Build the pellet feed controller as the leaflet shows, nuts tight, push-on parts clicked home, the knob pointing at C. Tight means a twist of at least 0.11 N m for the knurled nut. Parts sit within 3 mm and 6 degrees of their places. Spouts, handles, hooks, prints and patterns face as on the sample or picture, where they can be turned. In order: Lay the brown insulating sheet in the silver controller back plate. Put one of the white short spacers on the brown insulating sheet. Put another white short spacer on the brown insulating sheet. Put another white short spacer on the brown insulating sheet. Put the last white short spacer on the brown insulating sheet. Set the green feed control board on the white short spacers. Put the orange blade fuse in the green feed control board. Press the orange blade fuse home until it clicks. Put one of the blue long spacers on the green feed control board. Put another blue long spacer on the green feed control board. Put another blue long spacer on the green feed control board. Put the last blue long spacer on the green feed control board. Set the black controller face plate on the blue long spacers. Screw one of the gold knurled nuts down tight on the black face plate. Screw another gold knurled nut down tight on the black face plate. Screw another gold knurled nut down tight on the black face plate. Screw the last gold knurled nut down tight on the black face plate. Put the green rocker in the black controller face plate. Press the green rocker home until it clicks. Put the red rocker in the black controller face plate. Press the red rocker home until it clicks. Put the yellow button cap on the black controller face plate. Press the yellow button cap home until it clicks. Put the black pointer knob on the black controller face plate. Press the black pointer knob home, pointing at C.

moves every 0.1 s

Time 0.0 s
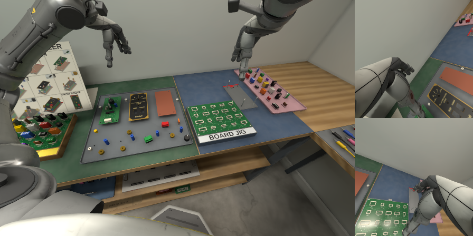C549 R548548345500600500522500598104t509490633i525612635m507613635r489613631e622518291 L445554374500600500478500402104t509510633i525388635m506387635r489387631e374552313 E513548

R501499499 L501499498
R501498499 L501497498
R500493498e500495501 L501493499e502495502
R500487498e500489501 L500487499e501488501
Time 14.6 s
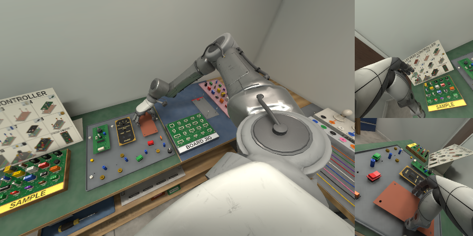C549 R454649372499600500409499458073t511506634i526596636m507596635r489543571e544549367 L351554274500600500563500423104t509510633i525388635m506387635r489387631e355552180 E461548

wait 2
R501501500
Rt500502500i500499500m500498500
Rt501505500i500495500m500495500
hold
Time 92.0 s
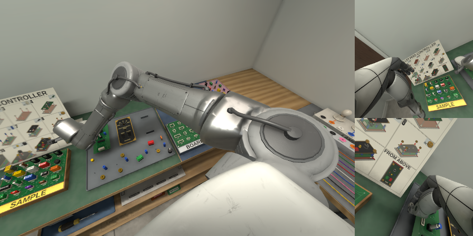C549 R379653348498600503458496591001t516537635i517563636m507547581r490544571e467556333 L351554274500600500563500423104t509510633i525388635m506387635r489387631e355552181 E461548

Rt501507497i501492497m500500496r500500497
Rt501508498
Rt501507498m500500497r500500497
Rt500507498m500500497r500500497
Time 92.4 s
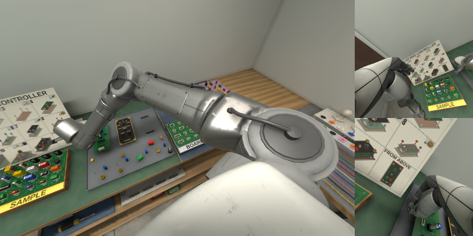C549 R379653348498600503458496591001t516538634i517562636m507548577r490544568e467556333 L351554274500600500563500423104t509510633i525388635m506387635r489387631e356552181 E461548

Rt500507498m500500497r500500497
R502498500
R502494500t500507498m500500497r500501497
R501488500
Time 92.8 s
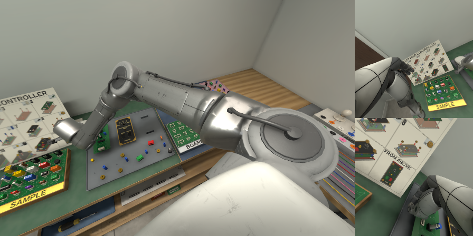C549 R379652348498600503458496591001t516538634i517562636m507548574r490544565e468556333 L351554274500600500563500423104t509510633i525388635m506387635r489387631e356552181 E461548

R501480500t500507498m500500497r500501498
R503473500t500507498m500500497r499501498
R510465502e505471509
R518460505
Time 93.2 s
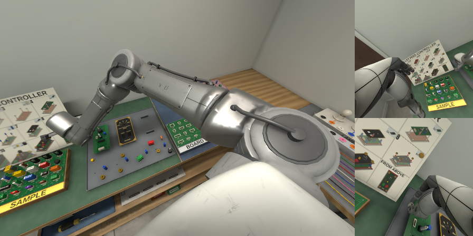C549 R380642348498600504458496591001t516538634i517562636m507548570r489546562e470547336 L351554274500600500563500423104t509510633i525388635m506387635r489387631e356552181 E461548

R533470510500501500500
R546485515e531479527
R553495518499502499500e534485527
R554499518e535488525
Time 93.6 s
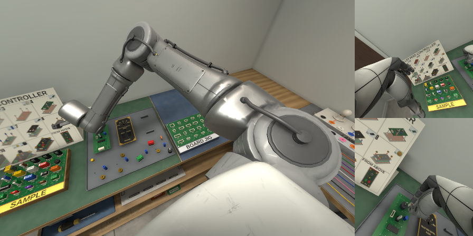C549 R396633354498600504460496591001t516538634i517562636m507548570r489546562e482535347 L351554274500600500563500423104t509510633i525388635m506387635r489387631e355552181 E461548

R553501517e536490523
R553500516500501499500e538493522
R554500516500502499500e539494520
R555500517e540496518
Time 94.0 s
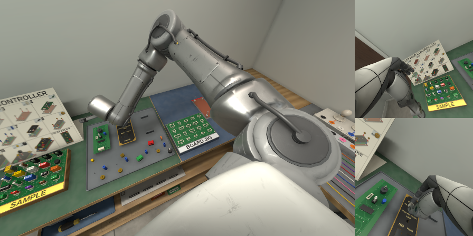C549 R419633361498600504461496592001t516538634i517562636m507548570r489546562e499531357 L351554274500600500563500423104t509510633i525388635m506387635r489387631e355552181 E461548

R554500516499502500500e542495516
R554500516e543496514
R553501516500501499500e544497512
R553500515500501499500e549504511
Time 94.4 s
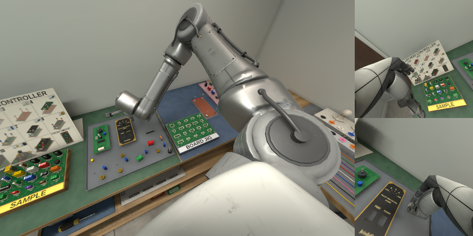C549 R441633368498600504463496593001t516538634i517562636m507548570r489546562e519529363 L351554274500600500563500423104t509510633i525388635m506387635r489387631e355552180 E461548

R554500515500502500500e556508510
R553500516
R553500515499501500500e556506502
R553500515499502499500e558507499
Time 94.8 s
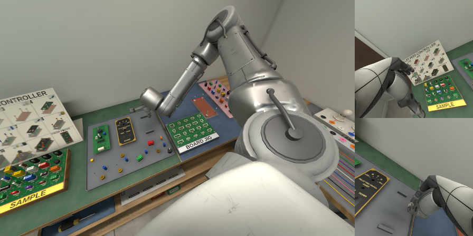C549 R463633374498600504465496593001t516538634i517562636m507548570r489546562e544531366 L351554274500600500563500423104t509510633i525388635m506387635r489387631e355552180 E461548

R553500514e554503495
R553500514
R553500513500501500500e554504487
R553499514500502500500t500507498
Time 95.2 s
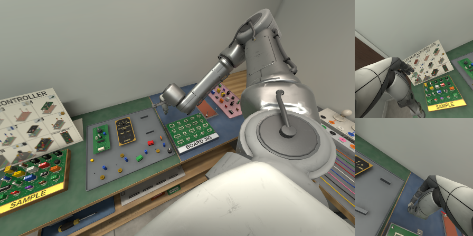C549 R486633381499600503467496594001t516538634i517562636m507548570r489546562e568533362 L351554274500600500563500423104t509510633i525388635m506387635r489387631e355552181 E461548

R553499513500502500500t500507498
R553499513t500507498
R553500512500501500500t500507498
R553500512500502500500t500507498
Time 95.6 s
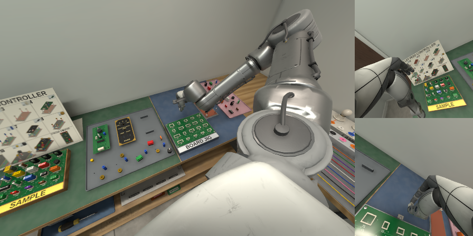C549 R508633386499600503468496595001t516538634i517562636m507548570r489546562e589531353 L351554274500600500563500423104t509510633i525388635m506387635r489387631e355552181 E461548

R552499511500502500500t500507498
R553499511t500507498
R553499510500502500500t500507498
R553499510t500507498
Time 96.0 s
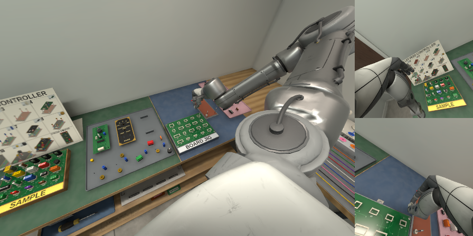C549 R531633392499600503471496596001t516538634i517562636m507548570r489546562e603528341 L351554274500600500563500423104t509510633i525388635m506387635r489387631e354552181 E461548

R553499509t500507498
R553499509500501500500t500507498
R549499508500502500500t500507498
R544500506t500507498
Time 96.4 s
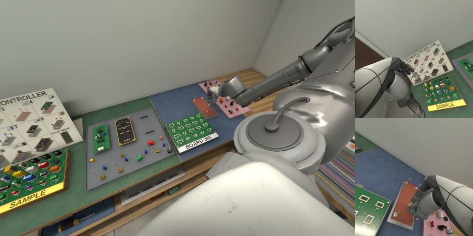C549 R553633396499600503473496596001t516538634i517562636m507548570r489546562e612524330 L350554274500600500563500423104t509510633i525388635m506387635r489387631e354552181 E461548

R533505504500501500500t500507498
R522509502t500507498
R511507501t500507498
Rt500507498
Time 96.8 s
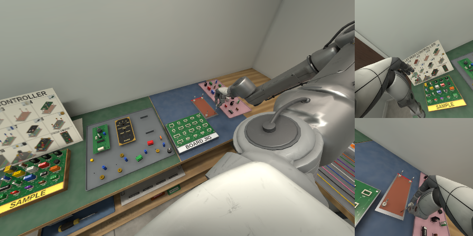C549 R564636398499600503473496596001t516538634i517562636m507548570r489546562e613523328 L350554275500600500563500423104t509510633i525388635m506387635r489387631e354552181 E461548

Rt500507498
R499499498t499507498
Rt499507498
Rt499507498
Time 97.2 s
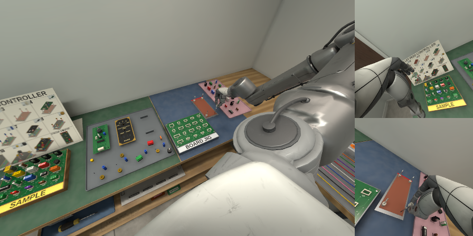C549 R564636398499600503474496596001t516538634i517562636m507548570r489546562e613523328 L350554274500600500563500423104t509510633i525388635m506387635r489387631e354552181 E461548

R499499498t499507498
R498499498t499507498
R499499498t499507498
Rt499507498i501492497
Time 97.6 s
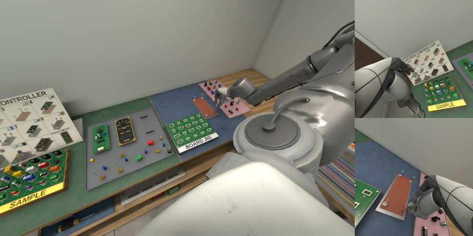C549 R563636397499600503473496596001t516538634i517562636m507548570r489546562e613523328 L350554274500600500563500423104t509510633i525388635m506387635r489387631e354552181 E461548

Rt499507498
Rt499507498
R500501499t499507498i501493498
R501504499t499507498
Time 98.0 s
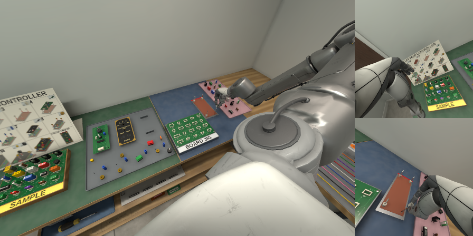C549 R563637397499600503474496596001t516538634i517561635m507548570r489546562e613523329 L350554274500600500563500423104t509510633i525388635m506387635r489387631e354552181 E461548

R502506498501500500500t499507498
R501505498t499507498
R500504499t499507498
R500502499t499507498
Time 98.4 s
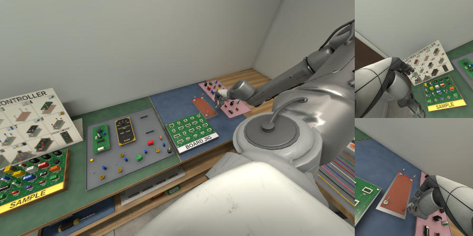C549 R563639397499600504474496596001t516538634i517562635m507548570r489546562e612524330 L350554274500600500563500423104t509510633i525388635m506387635r489387631e354552181 E461548

R500501499t499507498
R500501500t499507498
Rt499507498
R500501499t499507498
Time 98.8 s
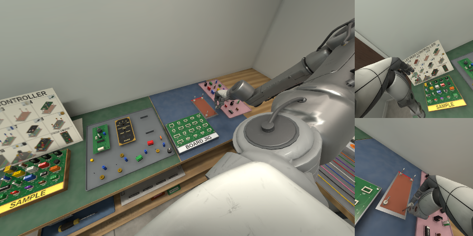C549 R563640398499600504474496596001t516538634i517562635m507548570r489546562e612525331 L350554274500600500563500423104t509510633i525388635m506387635r489387631e354552181 E461548

Rt499507498
Rt499507498
Rt499507498
Rt499507498
Rt499507498
R500502499t499507498
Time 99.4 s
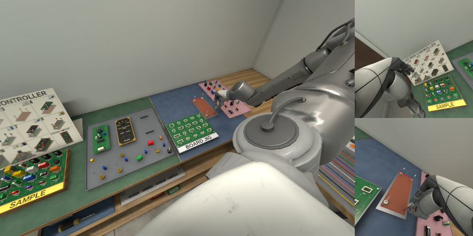C549 R563641397499600504474496596001t516538634i517562635m507548570r489546562e612525331 L350554274500600500563500423104t509510633i525388635m506387635r489387631e354552181 E461548

R500508499t499507498
R500513499t499507498
R500515499t499507498
R500516498t499507498
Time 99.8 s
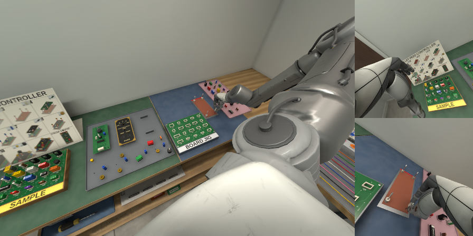C549 R563646397499600504474496596001t516538634i517562635m507548570r489546562e610528334 L350554274500600500563500423104t509510633i525388635m506387635r489387631e354552181 E461548

R500514499t499507498
R501511499t499507498
R500508499t499507498
R500506498t499507498
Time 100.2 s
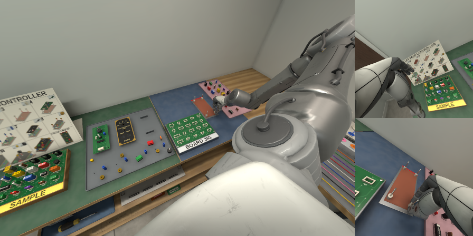C549 R563652397499600504474496596001t516538634i517562635m507548570r489546562e608531337 L350554274500600500563500423104t509510633i525388635m506387635r489387631e354552181 E461548

Rt499507498
Rt499507498
R500499499t499507498
Rt499507498
Rt500504499i501495499
Rt500501500i500499500
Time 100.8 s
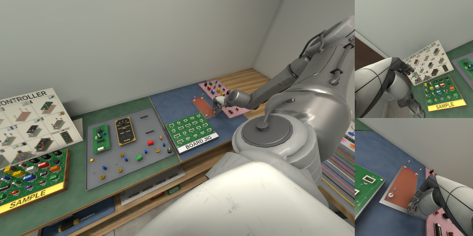C549 R563652397499600504474496596001t516538634i517562636m507548570r489546562e607531338 L350554274500600500563500423104t509510633i525388635m506387635r489387631e354552181 E461548

Rt500499500i500501500
hold
Rt500499500i500501500
Rt500499500i500501500
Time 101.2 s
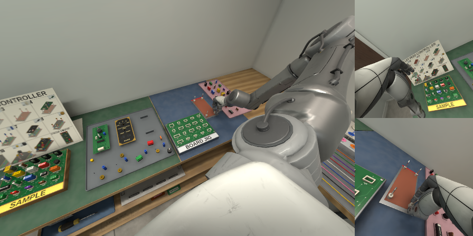C549 R563652397499600504474496596003t516536634i517563636m507548570r489546562e607531338 L350554274500600500563500423104t509510633i525388635m506387635r489387631e354552181 E461548

Rt499496500i499504500
Rt499495500i499506500m500500502r500499504
Rt499497500m500497505r500499506
Rm500499508
